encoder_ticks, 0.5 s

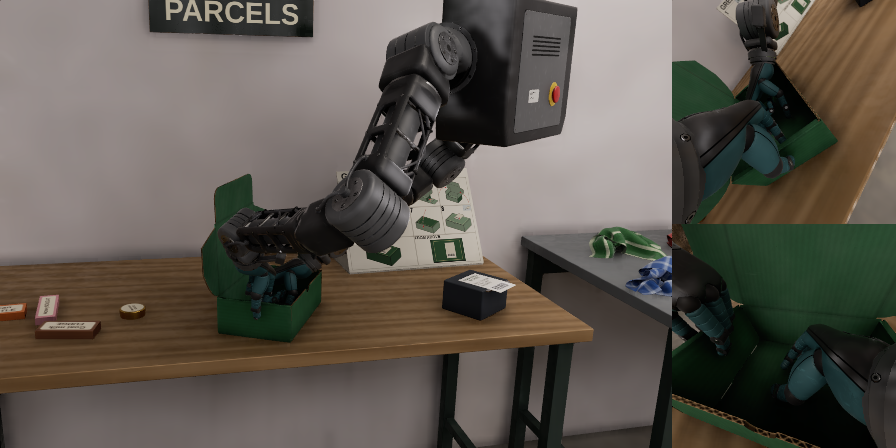R joints 37 -2 -90 58 16 -20 79, 407 231 16, -22 51 -83, 92 39 0, 16, tips 17 24 124, 16 68 125, 6 44 72, -10 40 64. L joints -21 46 -5 105 71 -54 -67, 358 326 61, 6 7 -100, -40 92 4, 8, tips 16 -32 123, 16 -66 125, 6 -43 70, -10 -41 62. Torso joints 499. Base. Camera -553 1281 597, 58 -78 -25, -80 -60 3
2466,2030,1026,2708,2230,1821,2949,16,17,24,124,16,68,125,6,44,72,-10,40,64,1810,2569,1987,3238,2853,1435,1288,8,16,-32,123,16,-66,125,6,-43,70,-10,-41,62,499,0,0,2048

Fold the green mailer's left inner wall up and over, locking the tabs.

2435,1952,1049,2637,2215,1848,2950,22,16,21,125,15,73,125,6,44,74,-10,40,66,1820,2567,1974,3240,2828,1428,1310,0,17,-39,121,17,-57,122,6,-43,66,-10,-42,58,499,0,0,2048
